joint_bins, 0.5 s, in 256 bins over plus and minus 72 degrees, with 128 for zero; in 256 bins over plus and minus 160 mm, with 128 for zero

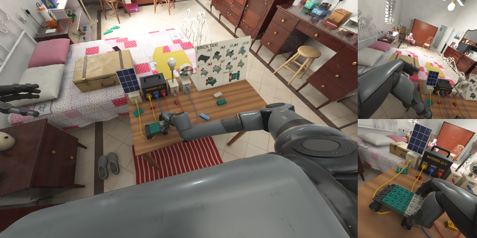R joints 38 45 -86 107 1 -47 103, 467 -2 51, -4 30 -95, 99 11 -1, 57, tips 18 10 124, 27 84 125, 6 83 124, -14 42 57. L joints -67 85 45 110 -21 30 167, 464 389 396, 24 -77 -59, -95 -30 1, 96, tips 17 13 122, 29 -106 123, 6 -107 125, -18 -107 121. Torso joints 750. Camera 111 -15 708, 49 -11 -86, -22 -97 0

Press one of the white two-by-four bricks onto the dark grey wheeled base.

128 130 130 133 127 127 128 112 127 120 133 129 133 129 128 132 130 128 128 128 127 127 129 129 127 128 128 255 128 128 128 128 128 128 128 128 128 128 128 128 128
